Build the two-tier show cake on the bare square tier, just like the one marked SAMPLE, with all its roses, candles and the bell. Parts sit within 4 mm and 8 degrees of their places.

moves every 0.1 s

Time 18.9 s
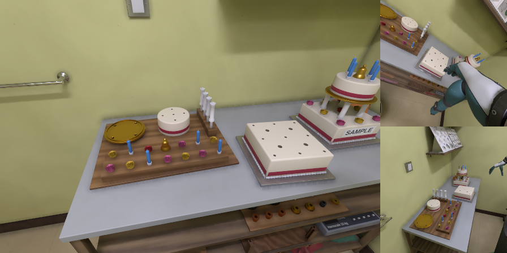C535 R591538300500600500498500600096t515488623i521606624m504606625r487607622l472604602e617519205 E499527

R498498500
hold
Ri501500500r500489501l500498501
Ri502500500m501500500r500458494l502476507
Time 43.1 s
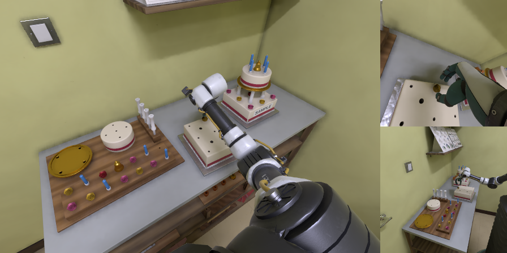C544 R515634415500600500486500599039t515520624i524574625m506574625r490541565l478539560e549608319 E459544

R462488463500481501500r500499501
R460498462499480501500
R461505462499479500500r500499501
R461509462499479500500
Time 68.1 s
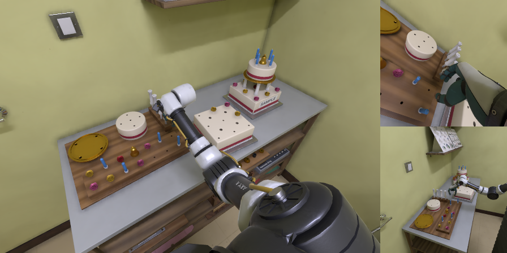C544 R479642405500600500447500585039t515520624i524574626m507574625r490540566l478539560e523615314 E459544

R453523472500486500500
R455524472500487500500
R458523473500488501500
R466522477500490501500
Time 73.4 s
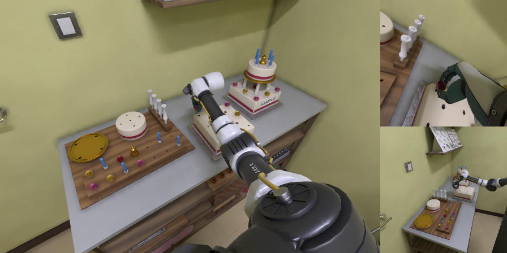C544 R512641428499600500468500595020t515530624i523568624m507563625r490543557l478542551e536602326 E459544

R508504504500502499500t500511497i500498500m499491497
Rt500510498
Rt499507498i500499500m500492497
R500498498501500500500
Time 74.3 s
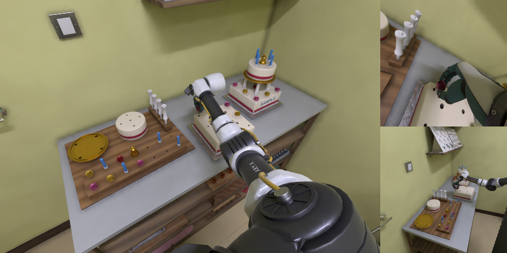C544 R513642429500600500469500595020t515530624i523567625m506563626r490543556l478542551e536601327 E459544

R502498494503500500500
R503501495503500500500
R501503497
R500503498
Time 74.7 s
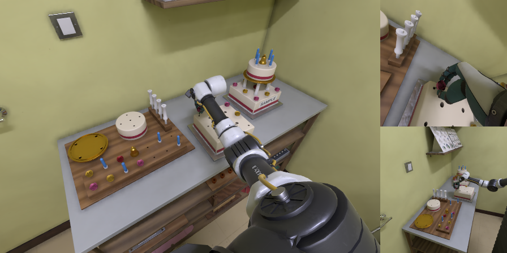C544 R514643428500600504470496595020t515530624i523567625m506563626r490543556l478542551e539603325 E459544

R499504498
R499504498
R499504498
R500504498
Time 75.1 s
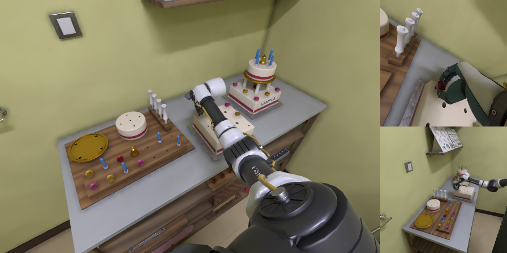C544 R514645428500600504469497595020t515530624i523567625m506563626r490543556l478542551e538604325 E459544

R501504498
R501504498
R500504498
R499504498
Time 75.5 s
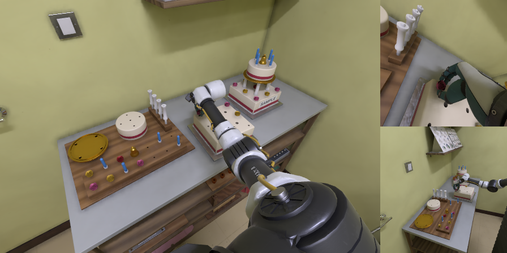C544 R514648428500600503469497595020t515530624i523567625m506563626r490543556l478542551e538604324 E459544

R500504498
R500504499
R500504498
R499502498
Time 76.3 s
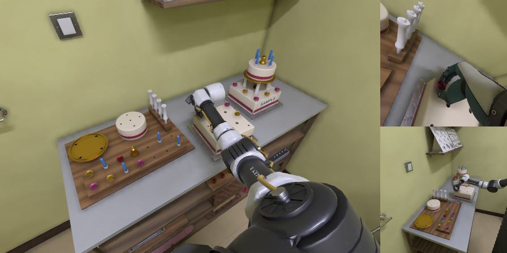C544 R514650428500600504469496595020t515530624i523567625m506562625r490543556l478542551e537605325 E459544

Rt501508498m500493497
Rt500502499i501500500m500498499
Rt500499500i501502500m500501500
Rt500496500i501504500m500504500
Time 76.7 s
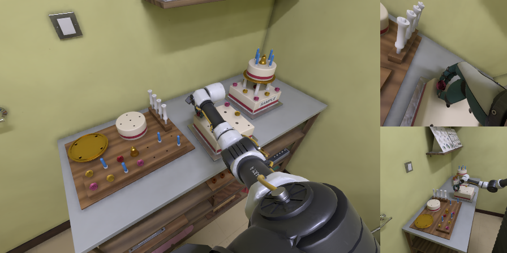C544 R514650428500600504469497595021t515529624i523567624m506563625r490543556l478542551e537605325 E459544

Rt500495500i500505500m500505500
Ri500503500
Rt500495500i500498500
Rt500495501
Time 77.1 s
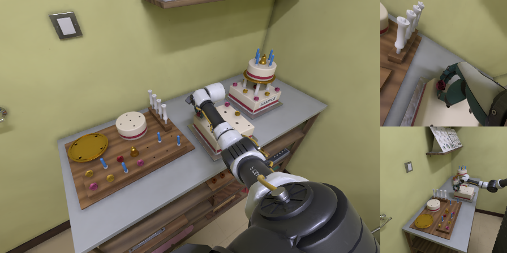C544 R514650428500600504469496595028t515527623i524571624m506568625r490543556l478542551e537605324 E459544

R500498497t500494501
R500490498
R499480498t500491501i500503501m500506500r500499502l500499501
R495465497500498500500t500495500i500504501r500498504l500500503
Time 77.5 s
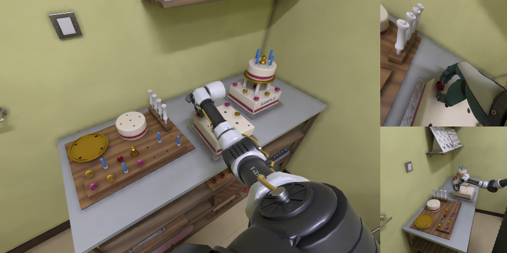C544 R514647428500600503469497595033t515521624i524569624m506570625r490543557l478542551e538604324 E459544

R488459492500495500500t500498500r500499503l500499503
R474462485500491500500t501501500i500502500m500501500r500499506l501498506
R462474478499487500500
R454486472499483500500i500501500r500499505l500500503
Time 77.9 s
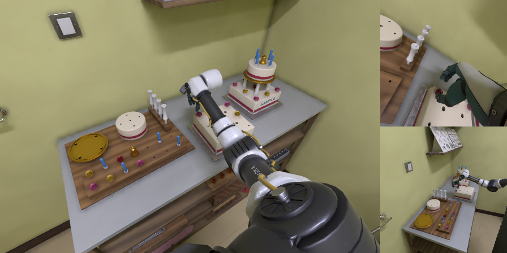C544 R504634423500600503459497591039t515519624i524573625m506574625r490541563l479540557e537604325 E459544

R453495470499482499500l500500502
R454503468499482500500
R456506467499482500500r500500501
R458510464500482500500l500499501
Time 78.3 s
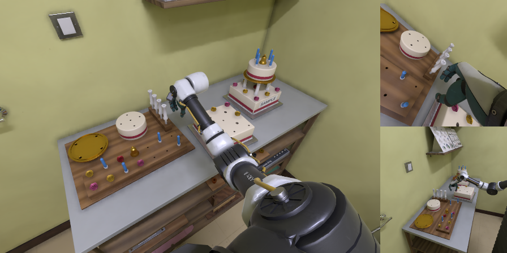C544 R488634413500600502440498580039t515520624i524573625m506574625r490540565l479540559e531609321 E459544

R460512463500482500500
R462514463499483500500
R463515462499483500500
R464517460499483500500
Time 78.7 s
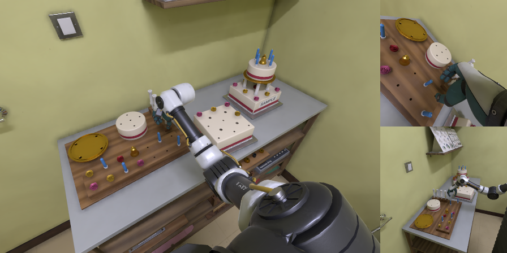C544 R472640398500600502422499562039t515520624i524573625m506574625r490540566l478539560e524615314 E459544

R466518459499483500500
R468519458499483500500
R470520458499483500500
R473521458500484500500
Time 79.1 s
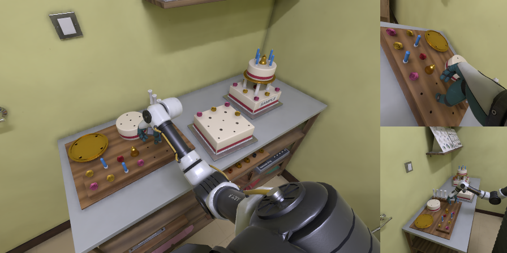C544 R458648382500600501409500542039t515520624i524573625m506574625r490540566l478539560e517621305 E459544

R475520460500485500500
R481519467499488500500
R486515475499491500500
R493509486
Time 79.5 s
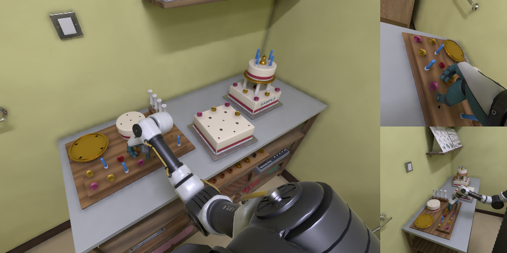C544 R449657367500600500402500522039t515520624i524573625m506574625r490540566l478539560e512624297 E459544

hold
hold
hold
hold
R500506498
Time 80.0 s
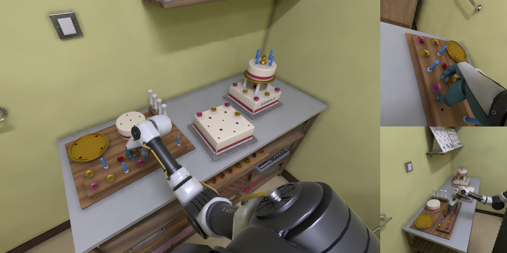C544 R448658366500600500402500521039t515520624i524573625m506574625r490540566l478539560e511625296 E459544

R500514498
R500517498
R500512498
R500506498
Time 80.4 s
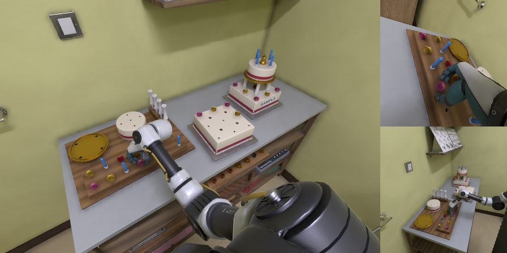C544 R448664366500600500402500521039t515520624i524573625m506574625r490540566l478539560e512625295 E459544

hold
hold
Rt500505500i500496500m500495500
hold
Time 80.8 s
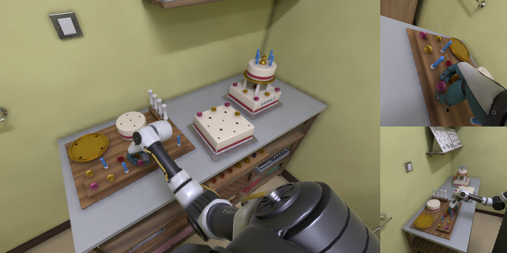C544 R448665366500600500402500521038t515520624i524573625m506573625r490540566l478539560e512625295 E459544

Ri500496500m500495500
Rt500505500i500496500m500495500
Ri500496500m500495500
Rt500505500i500496500m500495500
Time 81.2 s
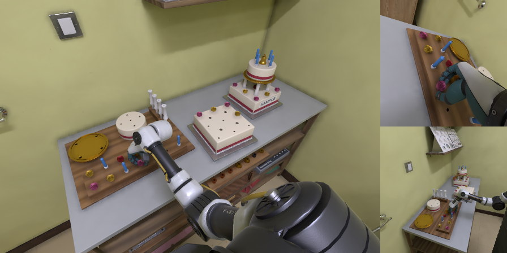C544 R448665365500600500402500521026t515525625i524567625m506565625r490540566l478539560e512625295 E459544

R499499499t500505500i500496500m500495500
Rt500506500i500496500m500495500
Rt500501500i500495500m500495500
Rt500505499i500499500m500498499
Rt500511497i499497499m500497498r500500498l501501498
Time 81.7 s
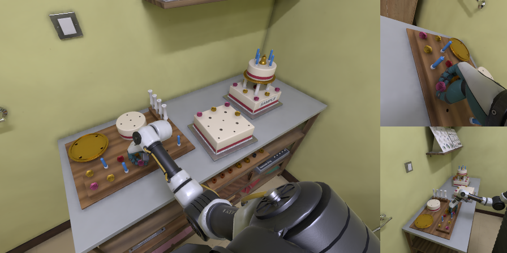C544 R448665366500600500402500521021t515526625i524563626m506561626r490540566l478539560e512625295 E459544

Rt501517495i499496498m500495497r500500497
R500498499t501517495i499494498m500494497l501500497
R500490499i499492498m499492497r500500497l500500497
R500478499r500500497
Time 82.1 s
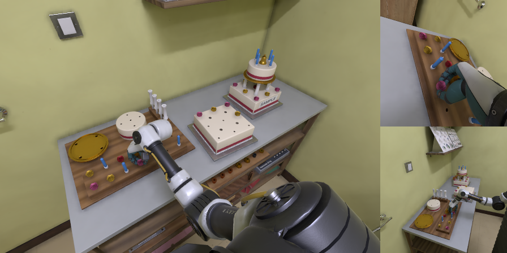C544 R448663365500600500402500521019t515529624i524564625m506562625r491540562l479539556e512625295 E459544

R501462500l500500498
R503451500500502500500m500492497r500500497l501501498
R508445502500506500500
R515444504500509500500r499500497l500501498
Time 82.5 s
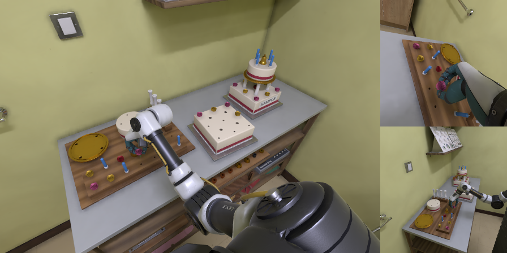C544 R450644366500600500404500526019t515529624i524564625m506562625r491540559l479540554e512624298 E459544

R522448507500513500500
R528454509500517500500
R532463511500519500500r500501499l500501498
R533470511500520500500
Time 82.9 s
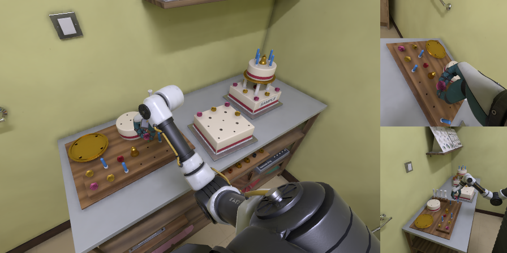C544 R462627371499600500412499548019t515529624i524564625m506562625r490541557l478541552e518622304 E459544

R533478511499520499500
R533482511500520499500r500501499
R533487511500520500500
R533489511500520500500
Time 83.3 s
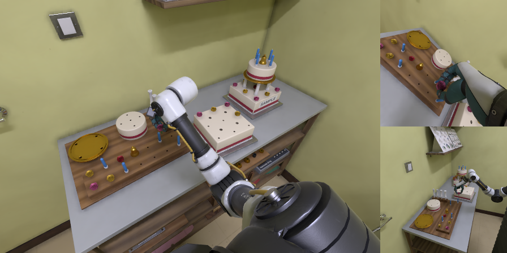C544 R474621375499600500427500569019t515529624i524564625m506562625r490542556l478542551e529621308 E459544

R533492510500520500500r500502499
R533493511500520499500
R533496511500520499500
R533496511500520500500
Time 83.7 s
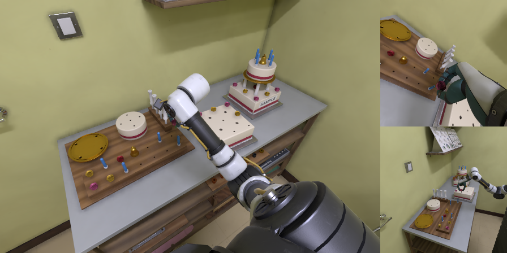C544 R489619380500600500453500588019t515529624i524564625m506562625r490543556l478542551e542618310 E459544

R532498510500520500500
R532499511500520499500
R532501511500520499500
R533501511500520499500
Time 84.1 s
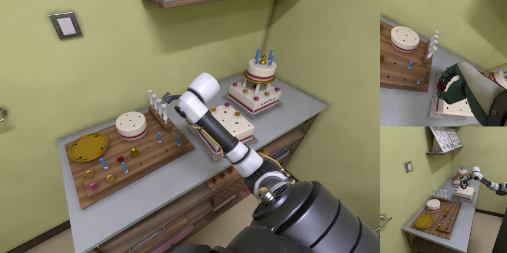C544 R502620385500600500479500598019t515529624i524564625m506562625r490543556l478542551e553614311 E459544

R533502511501520500500
R533503511501520500500
R532504511500520500500
R532504511500520499500
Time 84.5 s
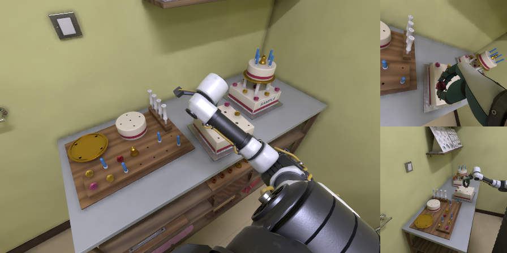C544 R516621390499600500508500600019t515529624i524564626m506562625r490543556l478542551e564608312 E459544

R532505511500520499500
R532506511500520499500
R533507511500520500500
R533507511500520500500
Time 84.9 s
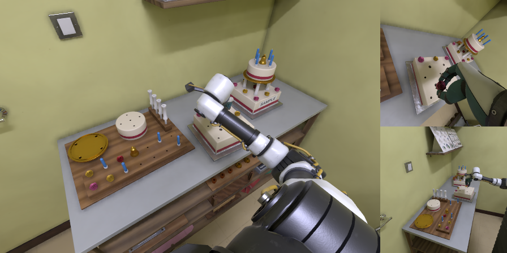C544 R530625395500600500536500593019t515529624i524564625m506562625r490543556l478542551e570604313 E459544

R532507511500520500500
R532508511500520499500
R532509511500520499500
R532509511501520499500
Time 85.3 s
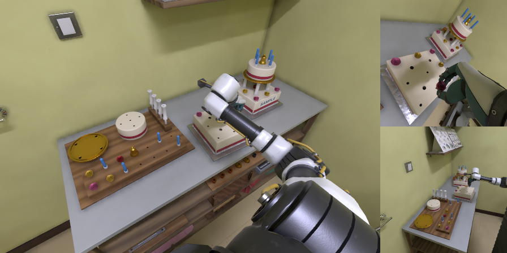C544 R543629400500600500560500580019t515529624i524564625m506562625r490543556l478542551e571602314 E459544

R533510511501520500500
R533510511500520500500
R532510511500520499500t502514496i498491497
R532512511500520499500
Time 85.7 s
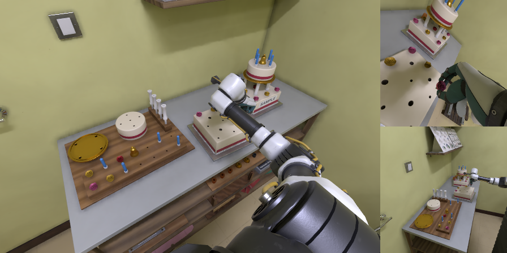C544 R557634405500600500580500559019t516529624i524564625m506561625r490543556l478542551e569601316 E459544

R532513511500520499500
R532513511501520499500
R530514510501518500500
R525514508501515500500
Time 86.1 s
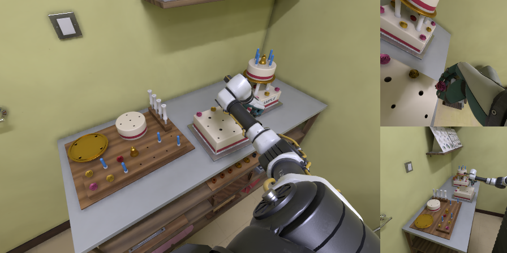C544 R570640410499600500593501536019t516528624i524563625m506561625r490543556l478542551e562601319 E459544

R515508504500510499500
R505502500
hold
hold
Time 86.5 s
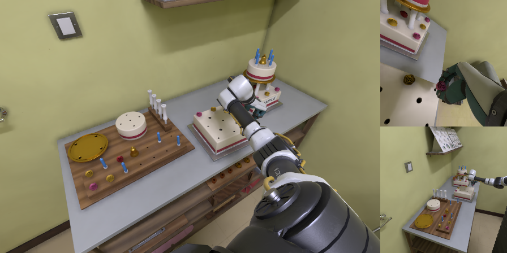C544 R572642410500600500595500530019t516528624i524563625m506561625r490543556l478542551e558601321 E459544

Rt500515496m500493497
hold
hold
R499498498
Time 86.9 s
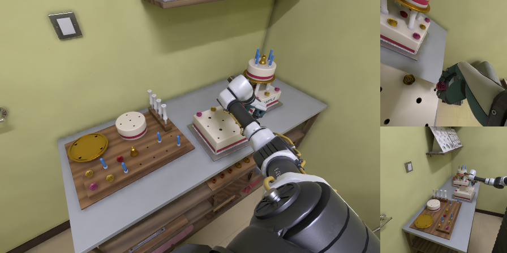C544 R572642410501600500595500531019t515528624i524563625m506561625r490543556l478542551e558601321 E459544

R499498496501500499500
R499499495
R499501496
R500504497
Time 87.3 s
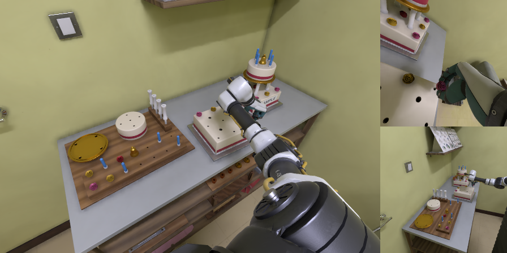C544 R572642410501600501595498531019t515528624i524563625m506561625r490543556l478542551e559602320 E459544

R500505498
R500504499
R499504499
R499504499
